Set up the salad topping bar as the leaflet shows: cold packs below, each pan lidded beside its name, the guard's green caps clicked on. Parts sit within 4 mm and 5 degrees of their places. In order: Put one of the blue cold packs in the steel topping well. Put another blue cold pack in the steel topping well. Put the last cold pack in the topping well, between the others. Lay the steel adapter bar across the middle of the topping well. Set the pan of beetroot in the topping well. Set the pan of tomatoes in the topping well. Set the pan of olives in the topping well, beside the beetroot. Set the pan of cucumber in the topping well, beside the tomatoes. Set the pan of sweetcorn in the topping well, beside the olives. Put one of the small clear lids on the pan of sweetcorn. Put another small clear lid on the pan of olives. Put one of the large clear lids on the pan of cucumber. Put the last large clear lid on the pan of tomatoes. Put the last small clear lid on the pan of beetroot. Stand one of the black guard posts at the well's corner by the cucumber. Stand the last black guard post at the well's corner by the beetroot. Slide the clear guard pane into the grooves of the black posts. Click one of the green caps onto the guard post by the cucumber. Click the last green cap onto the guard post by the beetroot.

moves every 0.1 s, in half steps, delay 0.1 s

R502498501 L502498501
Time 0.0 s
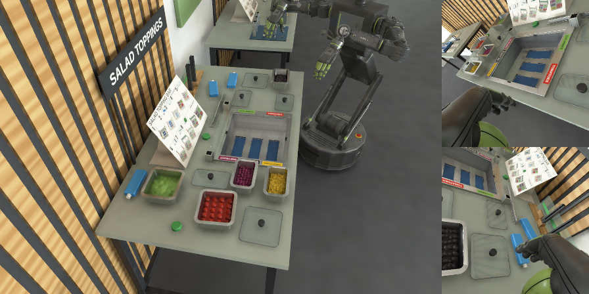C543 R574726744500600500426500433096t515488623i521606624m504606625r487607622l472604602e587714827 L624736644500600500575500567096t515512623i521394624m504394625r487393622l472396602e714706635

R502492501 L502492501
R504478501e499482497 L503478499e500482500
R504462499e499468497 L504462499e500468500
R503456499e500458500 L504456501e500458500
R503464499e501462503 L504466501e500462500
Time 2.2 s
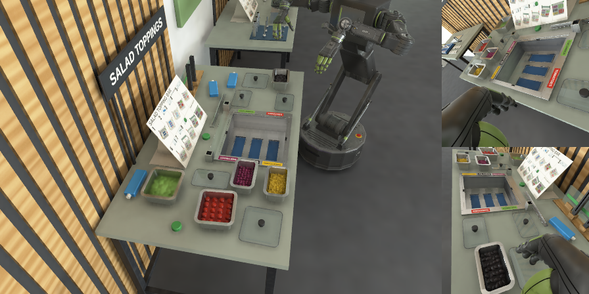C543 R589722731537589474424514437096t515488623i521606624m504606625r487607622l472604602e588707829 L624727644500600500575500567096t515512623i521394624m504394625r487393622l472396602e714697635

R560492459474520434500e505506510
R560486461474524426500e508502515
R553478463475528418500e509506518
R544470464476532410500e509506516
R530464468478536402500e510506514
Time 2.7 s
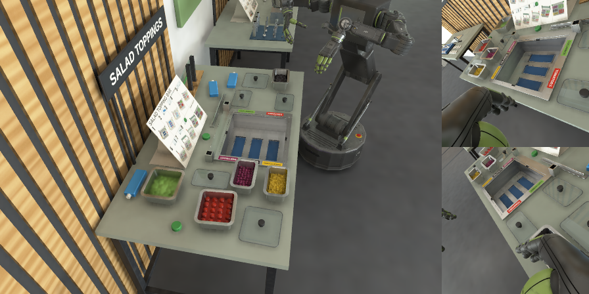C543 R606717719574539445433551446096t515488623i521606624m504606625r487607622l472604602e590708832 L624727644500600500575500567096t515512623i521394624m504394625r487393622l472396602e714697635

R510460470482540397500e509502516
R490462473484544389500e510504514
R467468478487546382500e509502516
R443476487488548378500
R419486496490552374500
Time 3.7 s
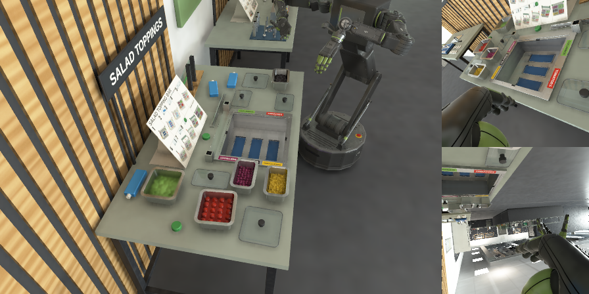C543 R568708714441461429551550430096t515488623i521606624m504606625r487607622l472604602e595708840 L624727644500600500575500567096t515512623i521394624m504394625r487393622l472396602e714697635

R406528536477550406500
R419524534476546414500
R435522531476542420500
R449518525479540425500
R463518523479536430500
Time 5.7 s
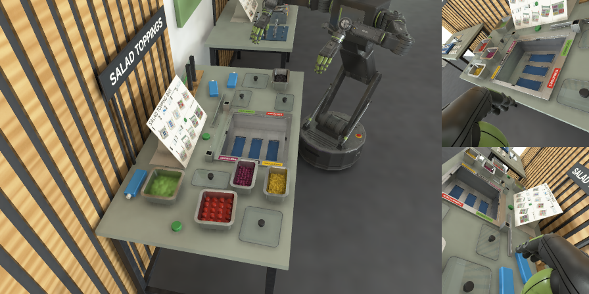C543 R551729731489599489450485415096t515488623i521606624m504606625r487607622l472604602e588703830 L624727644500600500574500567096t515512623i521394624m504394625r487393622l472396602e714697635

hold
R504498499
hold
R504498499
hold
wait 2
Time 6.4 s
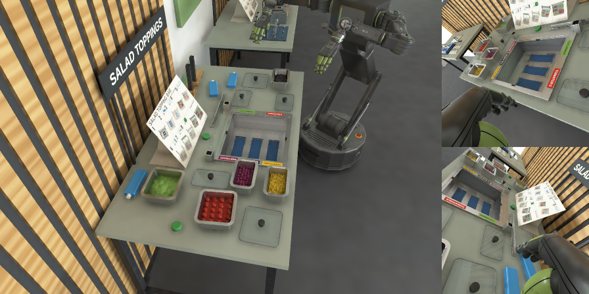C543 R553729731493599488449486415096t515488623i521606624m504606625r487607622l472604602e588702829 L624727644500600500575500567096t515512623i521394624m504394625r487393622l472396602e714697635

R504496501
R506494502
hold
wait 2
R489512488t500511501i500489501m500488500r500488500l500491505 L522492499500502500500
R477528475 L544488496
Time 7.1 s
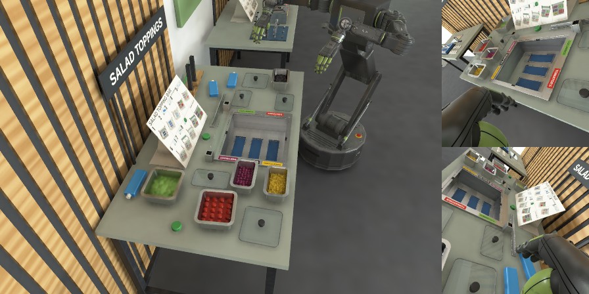C543 R553729731493599488449486415096t515488623i521605624m504606625r487607622l472604602e588702830 L624727644500600500575500567096t515512623i521394624m504394625r487393622l472396602e714697635

R464546463t500513501i500487501m500488500r500489500l501491504 L564486492500504500500
R456556456t500505501i500499500m500499500r500495500 L579486491500506500500
R449566451t500517501i500492501m500496500r500496500l500497501 L590486490500506500500
R447572451t500505500i500498500m500498500 L598488491500506500500
R448576453t501518499i500490500m500494500 L601492489500506500500
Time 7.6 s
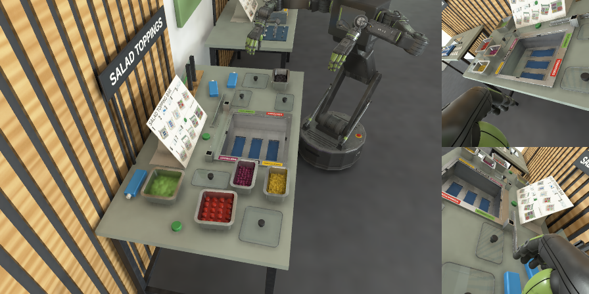C543 R541744720493599488449487415070t515507626i521591626m504593625r488592622l472593607e584707819 L643723642500600499578500563096t515512623i521394624m504394625r487393622l472396602e731697633

R450578456t500494499i500501499m500498500e487524437 L601496489502506501500
R458576463l501498501e491524440 L601500489
R465566471 L601502489501504498500
R475552479l500499500 L598506491499506497500
R484536486t500498500l500501500 L596512492501506498500
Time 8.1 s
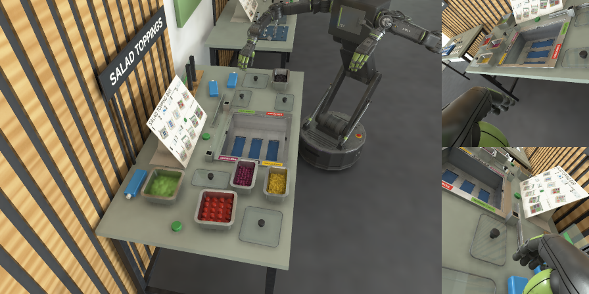C543 R529764709493599488449487415071t515505625i521590625m504590625r488591622l473591608e581715804 L670724639500600500581501559096t515512623i521394624m504394625r487393622l472396602e760699638

R492518493 L585514491500506500500
R498504499500502500500 L572512493500506500500
L554510495
L539508498500502500500
L519504500
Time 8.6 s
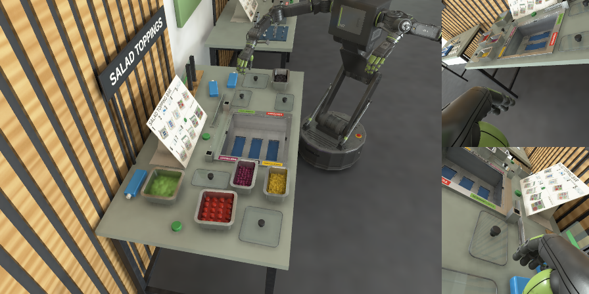C543 R527767708493599488448486415072t515503625i521590625m504590625r488591622l473591608e581717799 L689727637499600500583501556096t515512623i521394624m504394625r487393622l472396602e783699651

L506500500
hold
hold
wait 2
R501498504 L503496505
R499498504
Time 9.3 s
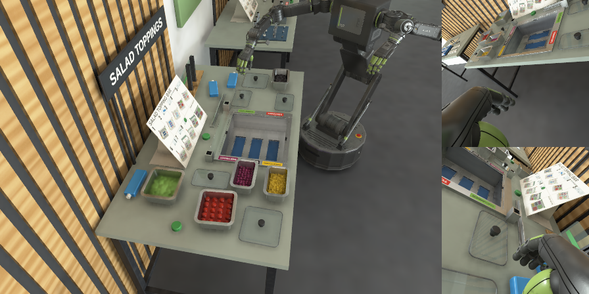C543 R527768708493599488448486416072t515503625i521590625m504590625r488591622l473591608e581717799 L691728636499600500583501555096t515512623i521394624m504394625r487393622l472396602e786699654

hold
hold
hold
B501501499
B503504497
L502498501 B507508493
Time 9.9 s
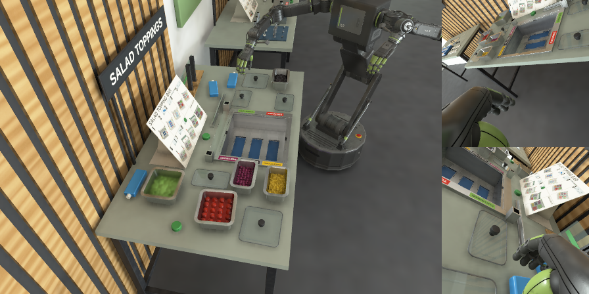C543 R527768708493599488448486416072t515503625i521590625m504590625r488591622l473591608e581717799 L691728637499600500583501555096t515512623i521394624m504394625r487393622l472396602e786699654

B511513489
B515517485
B519521481
B523525478
B526528474
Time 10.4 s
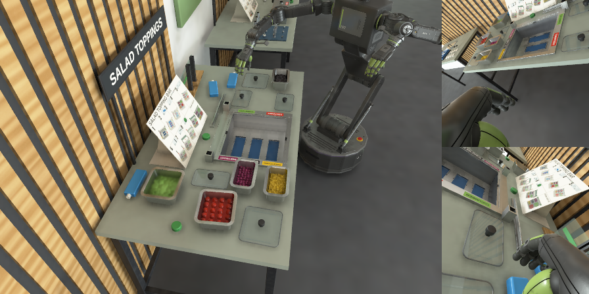C543 R525768707493599489444486418072t515503625i521590625m504590625r488591622l473591608e583717795 L685728628499600500586501551096t515512623i521394624m504394625r487393622l472396602e781699640

B530532471
B533535468
B536538465
B538541463
B541544461
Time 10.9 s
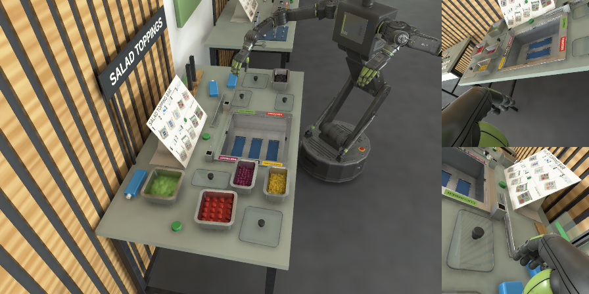C543 R519768703491599489435486425072t515503625i521590625m504590625r488591622l473591608e587717784 L669728606499600500591501541096t515512623i521394624m504394625r487393622l472396602e766699607

B543546458
B546548456
B547550454
B549552453
B550552452
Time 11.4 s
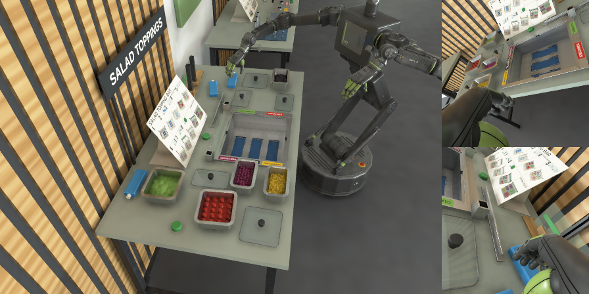C543 R510767698490599491424486436072t515503625i521590625m504590625r488591622l473591608e590717767 L643728579499600500597501526096t515512623i521394624m504394625r487393622l472396602e738699565

B551553452
B551553451
B551554450
B551553451
B551553451
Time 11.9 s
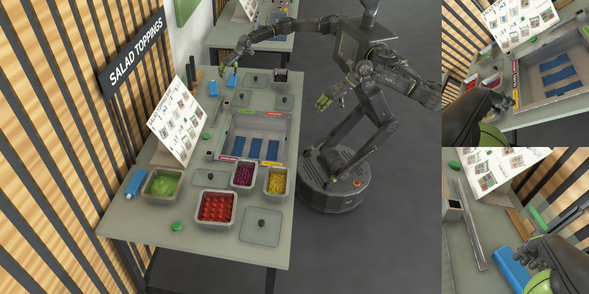C543 R498768695488599493414486451072t515503625i521590625m504590625r488591622l473591608e590717748 L607728553499600500600501508096t515512623i521394624m504394625r487393622l472396602e699699522

B550552452
B548551453
B547550455
B545548457
B543546458
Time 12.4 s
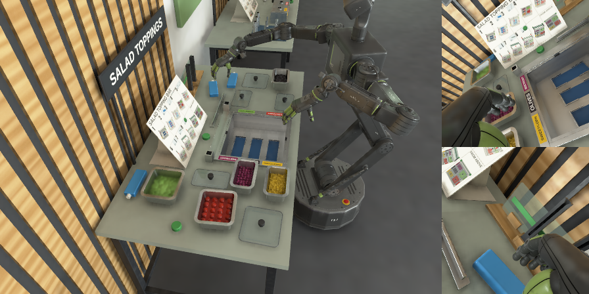C543 R487768693487599495406486467072t515503625i521590625m504590625r488591622l473591608e587717730 L569728534499600500599501490096t515512623i521394624m504394625r487393622l472396602e653699488

B541543460
B538541463
B535538466
B532535468
B529532471
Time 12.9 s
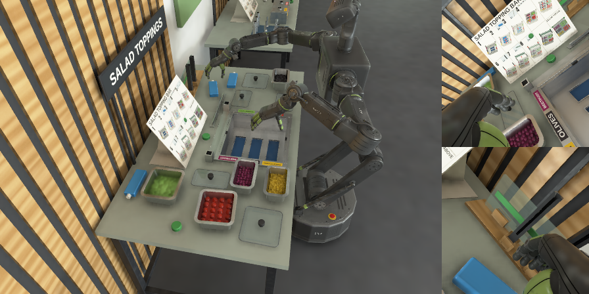C543 R478768694487599497403487481072t515503625i521590625m504590625r488591622l473591608e582717716 L535728525500600500597501475096t515512623i521394624m504394625r487393622l472396602e612699466

B526528475
B522524479
B519520482
B515517485
B511512489
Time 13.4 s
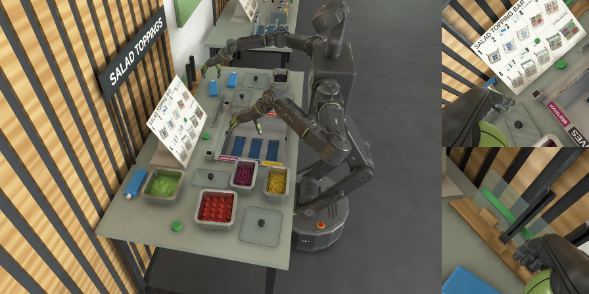C543 R472768695487599499401487490072t515503625i521590625m504590625r488591622l473591608e578717707 L514728521500600500594501467096t515512623i521394624m504394625r487393622l472396602e585699456

B507508493
hold
hold
hold
hold
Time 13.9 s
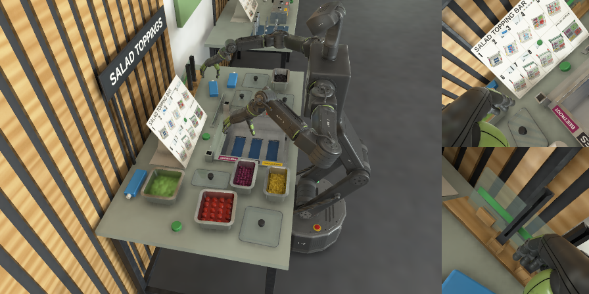C543 R471768696487599499401486493072t515503625i521590625m504590625r488591622l473591608e577717705 L509728521500600500594501465096t515512623i521394624m504394625r487393622l472396602e578699454

hold
hold
hold
hold
hold
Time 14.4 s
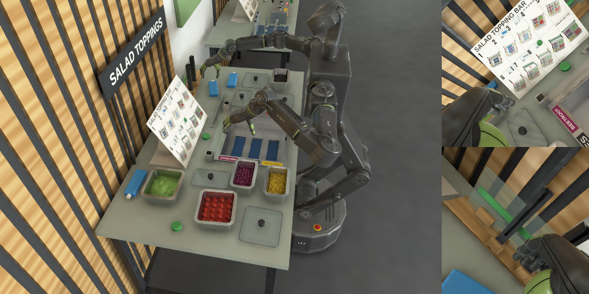C543 R471768696487599499401487493072t515503625i521590625m504590625r488591622l473591608e577717705 L508728521500600500594501465096t515512623i521394624m504394625r487393622l472396602e578699454

hold
R511514497
R520534496
R524550498
R520558498
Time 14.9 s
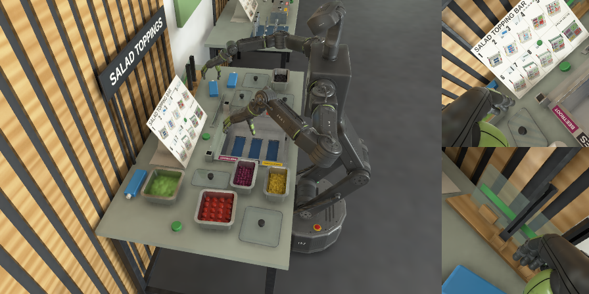C543 R473771695487599499401487493072t515503625i521590625m504590625r488591622l473591608e578718706 L509728521499600500594501465096t515512623i521394624m504394625r487393622l472396602e578699454

R511560497
R504554499
R502542501
R502530501
R503514499
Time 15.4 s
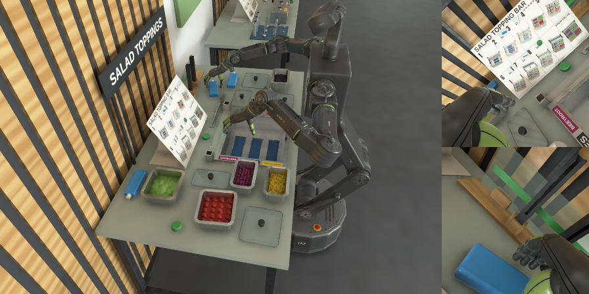C543 R475786695487599499401487493072t515503625i521590625m504590625r488591622l473591608e579725704 L509728521499600500594501465096t515512623i521394624m504394625r487393622l472396602e578699454

hold
R502498501
hold
Rt500505500i500493500m500494500r500494500l500494501
Rt500511500i500487500m500488500r500488500l500488501
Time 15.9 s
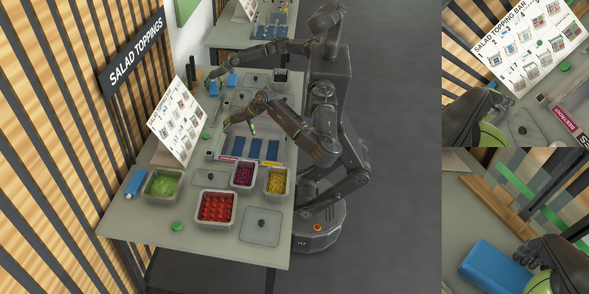C543 R475788695486599499401486493072t515503625i521590625m504590625r488591622l473591609e579726704 L509728521499600500594501465096t515512623i521394624m504394625r487393622l472396602e578699454

Rt500511500i500487500m500488500r500488500
Rt500511500i500501500m500489500r500488500
Rt500498500m500498500r500495500l499501499
Rt501512499i500493499m500498499r500499500l500497500
Rt501528495i500482498m500495498r500497499
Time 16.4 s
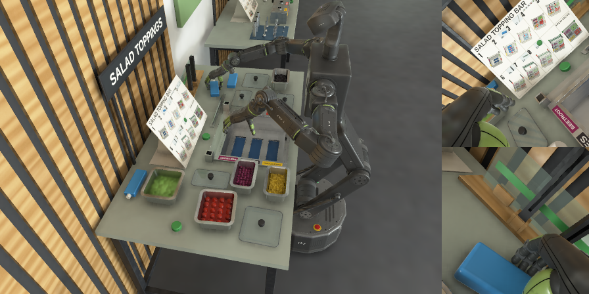C543 R475788695486599499401486493056t515510625i521584625m504578626r487578622l473580609e579726704 L509728521499600500594501465096t515512623i521394624m504394625r487393622l472396602e578699454

Rt502539490i499477496m500491497r500496499l500497500
R502494501
R502480501t502538489i499479496m500487497l500497500
R501462498501500503500i500478496r501495499
R503452491
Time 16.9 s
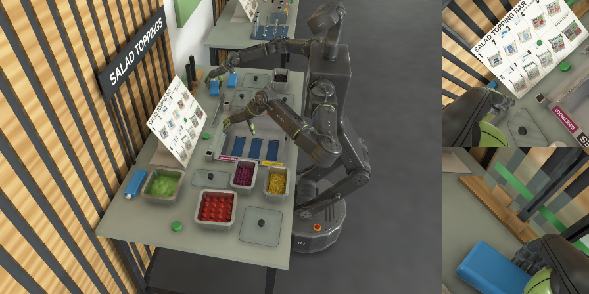C543 R475786695486599499401486493050t516514624i520579625m503579625r487579622l473575610e579725704 L509728521500600500594501465096t515512623i521394624m504394625r487393622l472396602e578699454

R507450479500502500500e507476511
R514454458t501536490i500479496e507478511
R519464437500504500500t500535491i500480496m501489498e506484508
R524468417500506500500t500533492e505494504
R527464408500506500500t500532492i499482497r500496500
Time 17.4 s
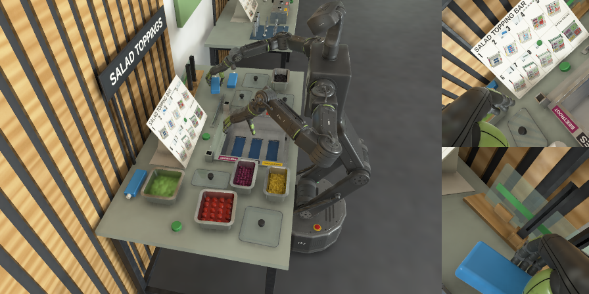C543 R478776684486599500401486495050t516514625i521578625m504578625r488579621l473574610e582720707 L509728521499600500594501465096t515512623i521394624m504394625r487393622l472396602e578699454

R531466403498506499500t499530493i499483497m500490498
R532472399498508499500t499529493
R532476397501508498500t499528494i500484497
R532478399501508498500
R532482399498508499500e461510472
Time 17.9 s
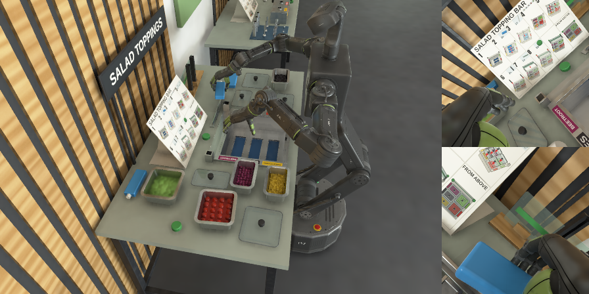C543 R486768658486599501401486502050t515514625i521578625m504578625r487579622l473574610e579722705 L509728521500600500594501465096t515512623i521394624m504394625r487393622l472396602e578699454

R532488397498508499500t500531493i500483497m501490498e455512466
R532492397500508500500t501533492e449516458
R534496398501506498500t501534491i499482496r501495499
R534500398501506498500t501535491i499481497m500489498
R534508398500508500500m500489497
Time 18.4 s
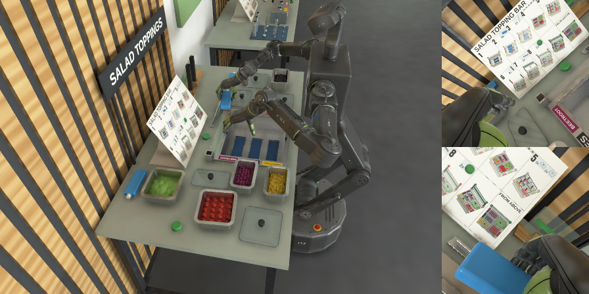C543 R495766630486599501401486510050t515513624i521578625m504578625r488579622l473574610e567726695 L509728521500600500594501465096t515512623i521394624m504394625r487393622l472396602e578699454

R536512400500508500500
R535516402500508500500e453526419
R533520401500508500500t501533492i500482497e457526414
R532524403501508498500e463528409
R531526413501506498500t500532493i499483497m501490498r500496500e474528415
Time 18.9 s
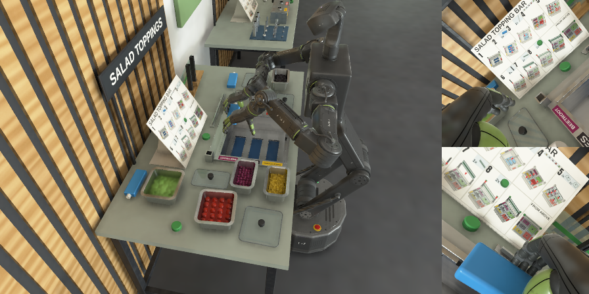C543 R504771603486599503403486517050t515513625i521578626m504578625r488579621l473574610e555734674 L509728521499600500594501465096t515512623i521394624m504394625r487393622l472396602e578699454

R527522425500504500500e483524425
R521516444500504500500t500531493i499484497m500491498e490516442
R515512461t501530493e493512458
R508506482e497506478
Re498502493
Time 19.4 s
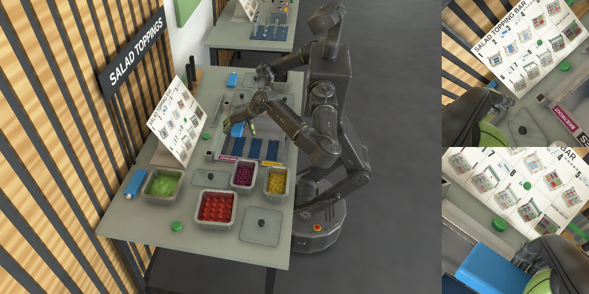C543 R509776586487599504403486521050t515513625i521578626m504578626r487579622l473574610e550740656 L509728521500600500594501465096t515512623i521394624m504394625r487393622l472396602e578699454

hold
hold
hold
hold
R497518497498502499500
R494542492
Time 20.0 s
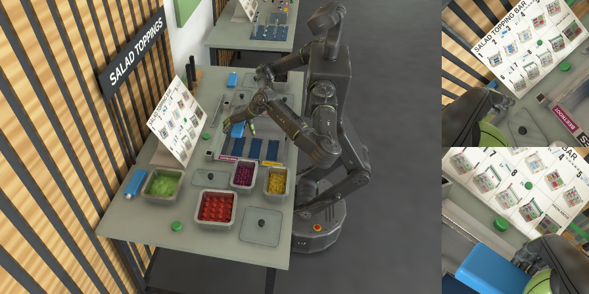C543 R509777586487599503403486521050t515513625i521578626m504578626r487579622l473574610e550740656 L509728521499600500594501465096t515512623i521394624m504394625r487393622l472396602e578699454

R496568492
R499584497e519528494
R502590501e519528494
R501584503e520530492
R503570503e518526491
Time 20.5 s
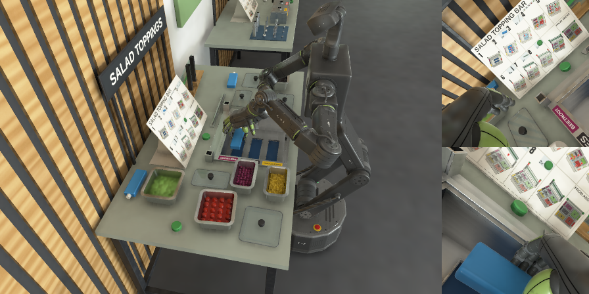C543 R508798584487599503403487522050t515513625i521578626m504578626r487579622l473574610e554747654 L509728521499600500594501465096t515512623i521394624m504394625r487393622l472396602e578699454

R504550501e513518492
R502536501e509514492
R502528501e507510492
R504514501e504506495
R504502501e501502496
